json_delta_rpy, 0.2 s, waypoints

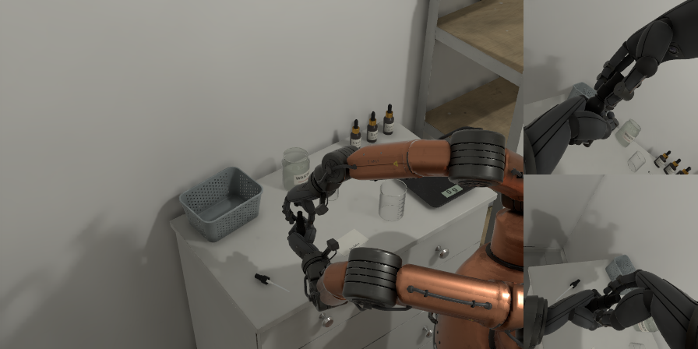R 526 -103 1063, -5 5 -100, 95 -32 -6, 28, tips 12 19 105, 19 59 105, 6 59 105, -8 34 55. L 512 -152 1019, -17 -99 -1, -99 17 0, 0, tips 21 -54 89, 17 -34 56, 2 -30 52, -8 -29 47. Camera 318 1041 2218, 19 -73 -66, -98 -21 -5

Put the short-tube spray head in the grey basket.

{"right": {"position": {"x": 0.3, "y": -0.8, "z": -0.8}, "rotation": {"roll": -0.1, "pitch": 0.1, "yaw": 0.2}, "grip": 0.34, "thumb": {"thumb_x": 0.3, "thumb_y": 0.3, "thumb_z": 0.1}, "index": {"index_x": 0.0, "index_y": 0.4, "index_z": 0.0}, "ring": {"ring_x": 0.0, "ring_y": 0.0, "ring_z": 0.1}}, "left": {"position": {"x": 0.1, "y": -0.8, "z": -0.1}, "rotation": {"roll": 0.1, "pitch": 0.0, "yaw": 0.0}, "thumb": {"thumb_x": 2.1, "thumb_y": -15.6, "thumb_z": -14.4}, "index": {"index_x": -0.3, "index_y": -1.3, "index_z": -7.4}, "middle": {"middle_x": -0.3, "middle_y": -4.3, "middle_z": -3.7}, "ring": {"ring_x": -0.2, "ring_y": -3.5, "ring_z": -3.9}}}
